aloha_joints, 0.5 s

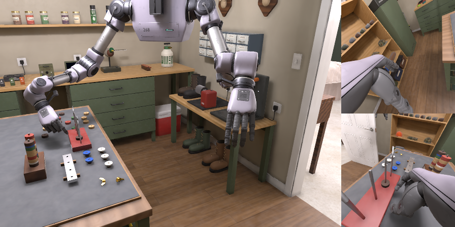R joints 12 30 73 71 -85 -48, 426 -366 78, -33 27 -90, 70 72 -4, 22, tips 14 21 124, 23 72 126, 5 44 74, -11 40 66, -27 37 59. L joints 24 25 91 25 -78 0, 593 424 254, 0 0 -100, -100 0 0, 96, tips 15 12 123, 26 -105 124, 5 -106 125, -16 -106 122, -40 -102 103. Torso joints 754. Base. Camera 1306 455 584, -89 -29 -36, -31 95 0
[0.421, 0.431, 1.586, 0.431, -1.358, 0.007, 1.00, 0.015, 0.012, 0.123, 0.026, -0.105, 0.124, 0.005, -0.106, 0.125, -0.016, -0.106, 0.122, -0.040, -0.102, 0.103, 0.215, 0.528, 1.275, 1.240, -1.481, -0.838, 0.23, 0.014, 0.021, 0.124, 0.023, 0.072, 0.126, 0.005, 0.044, 0.074, -0.011, 0.040, 0.066, -0.027, 0.037, 0.059, 0.754, 0.000, 0.000, 0.000]

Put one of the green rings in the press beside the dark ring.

[0.421, 0.431, 1.586, 0.430, -1.359, 0.007, 1.00, 0.015, 0.012, 0.123, 0.026, -0.105, 0.124, 0.005, -0.106, 0.125, -0.016, -0.106, 0.122, -0.040, -0.102, 0.103, -0.046, 0.748, 1.344, 1.510, -1.361, -0.959, 0.23, 0.015, 0.021, 0.124, 0.022, 0.072, 0.126, 0.005, 0.043, 0.074, -0.011, 0.040, 0.066, -0.027, 0.037, 0.059, 0.754, 0.000, 0.000, 0.000]
